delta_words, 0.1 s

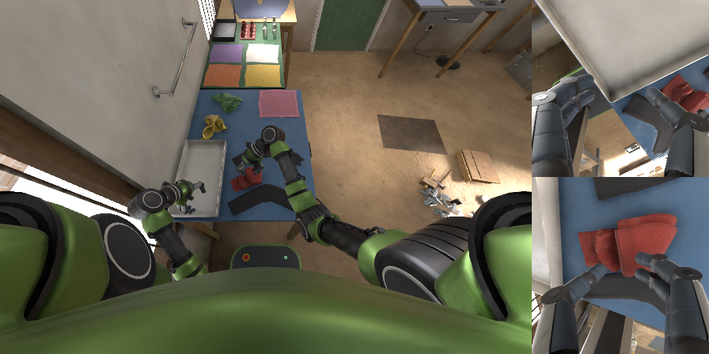R -77 734 397, -19 98 -8, 91 21 37, 37, tips 0 -27 146, 12 27 147, -12 26 147. L -284 693 247, 7 99 13, 51 -15 84, 66, tips 0 42 146, 12 -41 147, -12 -41 147. Base. Head 0 63. Camera 1575, 0 89 45, 100 0 0

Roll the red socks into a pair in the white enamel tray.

R right 7 down 1 away 2 tipnear 1 cw 2 tipleft 1 open 1t500499500i500500500m500501500 L close 1t500500500i500501500m500501500 B500500500 E501500
